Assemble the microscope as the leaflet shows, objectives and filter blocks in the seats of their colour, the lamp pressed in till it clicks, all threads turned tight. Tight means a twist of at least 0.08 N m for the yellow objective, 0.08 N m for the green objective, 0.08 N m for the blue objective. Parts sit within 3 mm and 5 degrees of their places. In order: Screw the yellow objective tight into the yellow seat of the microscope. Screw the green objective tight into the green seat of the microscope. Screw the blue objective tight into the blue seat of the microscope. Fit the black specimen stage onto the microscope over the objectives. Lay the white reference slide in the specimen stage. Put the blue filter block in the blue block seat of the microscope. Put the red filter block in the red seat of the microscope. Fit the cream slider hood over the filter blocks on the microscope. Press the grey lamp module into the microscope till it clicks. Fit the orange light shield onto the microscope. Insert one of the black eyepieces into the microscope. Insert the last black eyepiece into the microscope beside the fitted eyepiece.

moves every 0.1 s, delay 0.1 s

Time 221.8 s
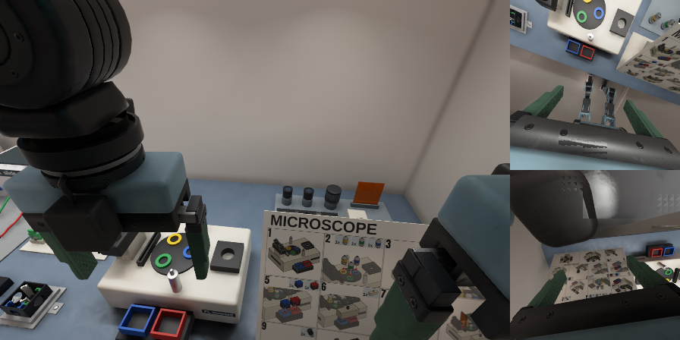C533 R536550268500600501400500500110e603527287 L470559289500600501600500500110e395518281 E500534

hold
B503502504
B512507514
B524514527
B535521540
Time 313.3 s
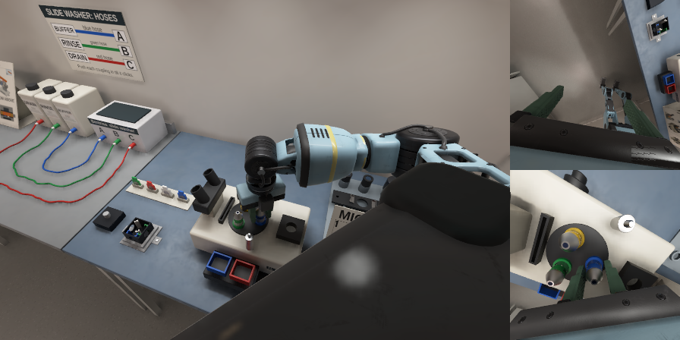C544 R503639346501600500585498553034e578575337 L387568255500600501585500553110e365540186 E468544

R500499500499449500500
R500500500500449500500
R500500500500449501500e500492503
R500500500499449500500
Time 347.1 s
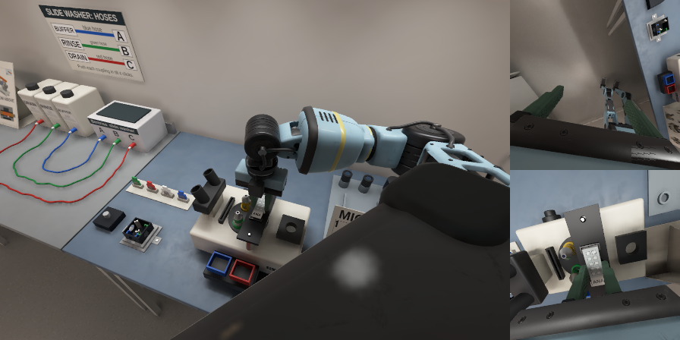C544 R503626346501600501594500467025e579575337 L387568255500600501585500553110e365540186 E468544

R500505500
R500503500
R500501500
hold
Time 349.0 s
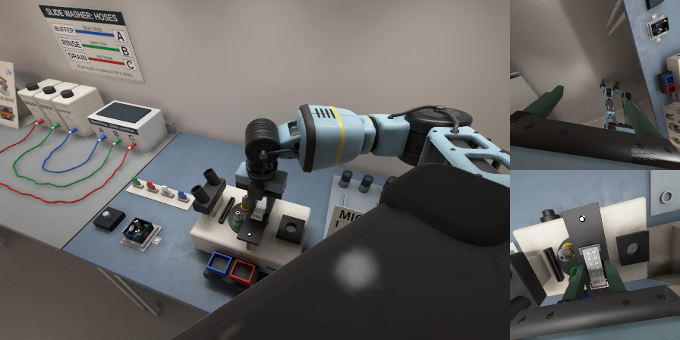C544 R503628346501600501594500466034e579566339 L387567254500600500585500553110e365540185 E468544

hold
hold
R500494500
R502488500
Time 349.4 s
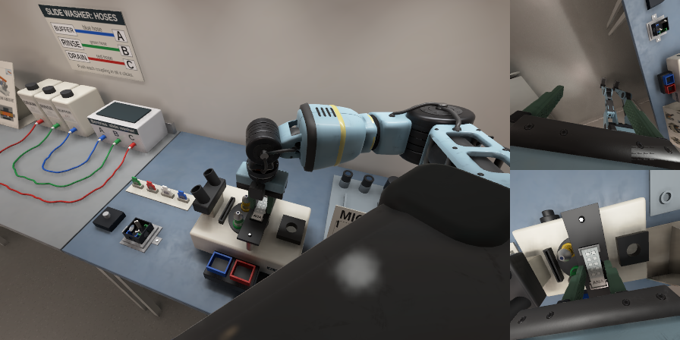C544 R504628346501600501594500466034e579566339 L387567254500600501585500553110e365540185 E468544

R517488502
R535493505
R549499508500501500500
R557504508499502500526
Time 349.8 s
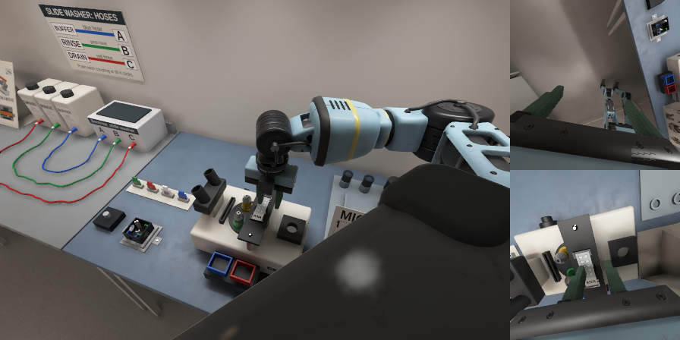C544 R514623347501600501594500466034e592562335 L387567254500600501585500553110e366540185 E468544

R559507508499502500500
R559509508500502500500
R559509508
R559510508500501500500
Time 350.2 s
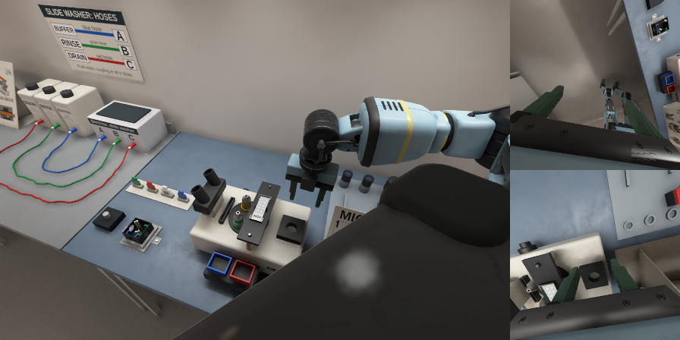C544 R539627351500600501593500464060e612557322 L387567254500600501585500553110e365540185 E468544

R559510507500501500500
R560510505500502500500
R560510503
R559510502500502500500
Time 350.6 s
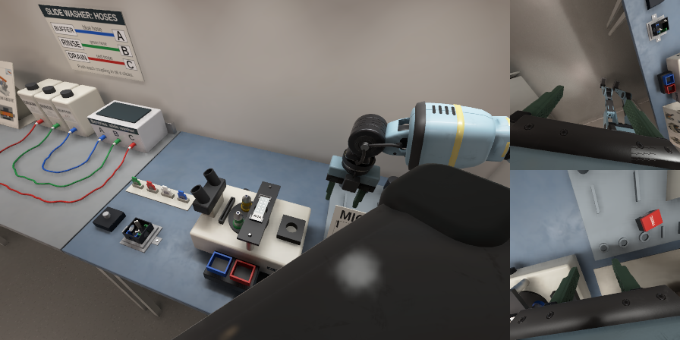C544 R565631353500600500592500462060e624550307 L387567254500600501585500553110e365540185 E468544

R559510501e517488471
R560510499
R559510497500501500500
R559511495500502499500
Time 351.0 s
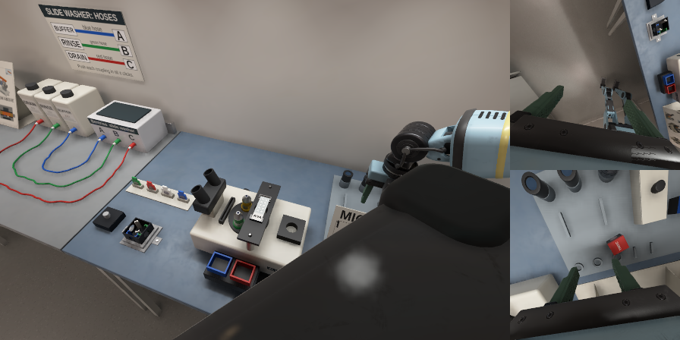C544 R591635353500600500592500460060e631544295 L387567254500600501585500553110e366540185 E468544

R559511494
R559510492500501500500e507495482
R559511491500502500500e506498484
R558512491500502500500e504499488
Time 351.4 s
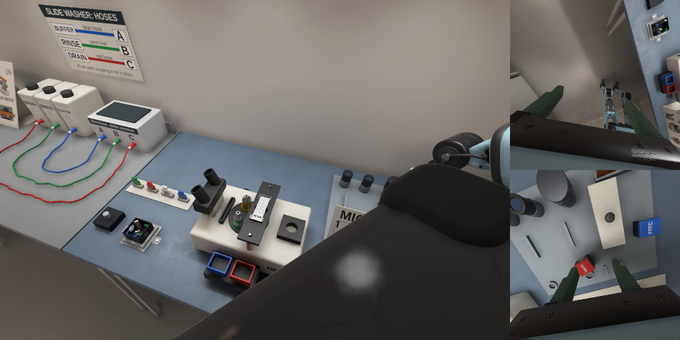C544 R616640350500600500591500458060e633542288 L387567255500600501585500553110e366540185 E468544

R555514491
R548513494500501499500
R537513495500501499500
R524513496
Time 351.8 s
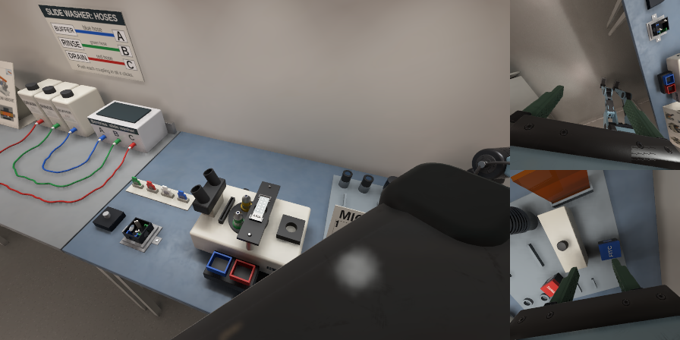C544 R637645347500600500590500456060e634543287 L387567254500600501585500553110e365540185 E468544

R512512498
R504509499
R500506500
R500504500
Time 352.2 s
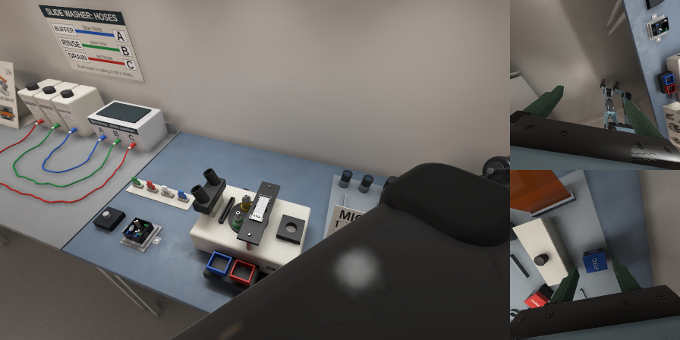C544 R644650346500600500590500456060e633545289 L387567254500600501585500553110e365540185 E468544

hold
hold
hold
R500508499
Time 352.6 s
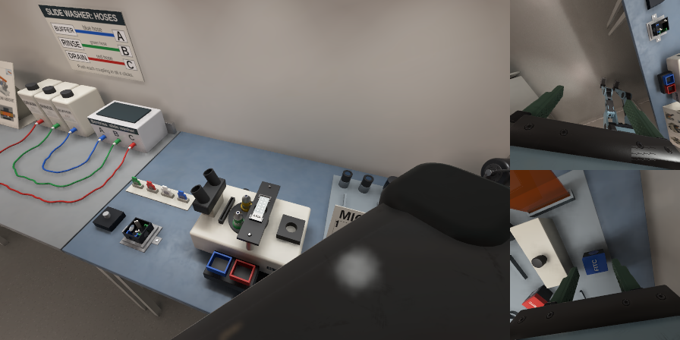C544 R644651346500600500590500456060e633545290 L387567254500600501585500553110e365540185 E468544

R500517498
R500518499
R500514500500500500460
R500507500500500500460
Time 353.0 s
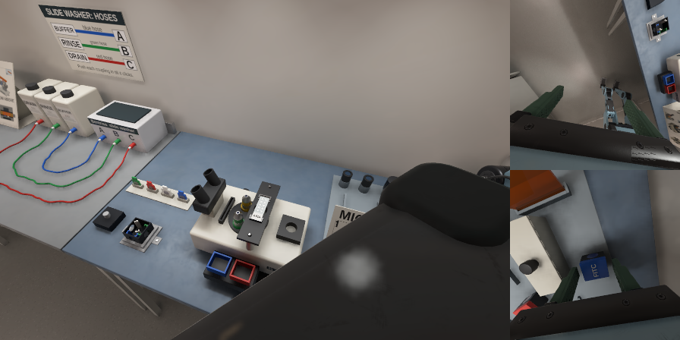C544 R643658345500600500590500456052e631548294 L387567254500600501585500553110e365540185 E468544

R500502500500500500460
R500500499500500500490
R500499500500500500490
R500494500500500500490
R498486500e505497488
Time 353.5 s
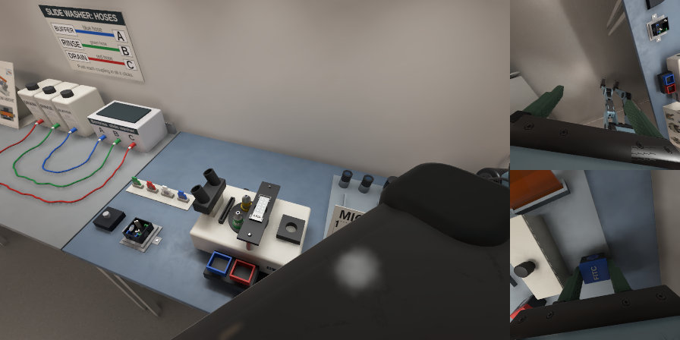C544 R643658346500600500590500456043e631547294 L387567254500600501585500553110e365540185 E468544

R492474502500496500500e506490482
R483466504500491500500e506488481
R473467506500485500500e504488486
R465472509500480501500
